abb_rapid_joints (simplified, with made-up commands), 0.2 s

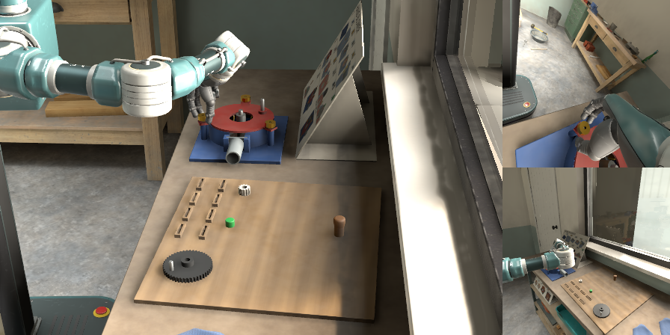R joints 91 24 -96 90 125 -67 -68, 456 74 76, -2 1 -100, -57 82 2, 33, tips 15 22 124, 24 71 125, 6 71 125, -10 40 66, -21 39 60. Torso joints 601. Base. Camera 620 -1741 906, -2 88 -47, 100 1 -3
MoveAbsJ [90.5,24.0,-96.0,89.8,125.5,-67.0,-67.6], v10, fine, tool0;
g_MoveTo 33.3;
Set_thumb [14.9,22.3,124.0];
Set_index [23.9,70.5,124.9];
Set_middle [6.2,70.6,125.3];
Set_ring [-10.0,39.9,66.1];
Set_little [-21.2,38.9,59.9];
Set_torso [601.2];
Set_base [0.0,0.0,0.0];

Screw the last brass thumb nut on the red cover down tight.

MoveAbsJ [89.8,14.8,-94.8,77.9,128.8,-86.7,-93.7], v300, fine, tool0;
g_MoveTo 33.8;
Set_thumb [15.0,22.3,124.0];
Set_ring [-10.0,40.0,66.2];
Set_little [-20.9,38.8,59.8];
Set_torso [599.6];
Set_base [-0.1,0.0,0.0];
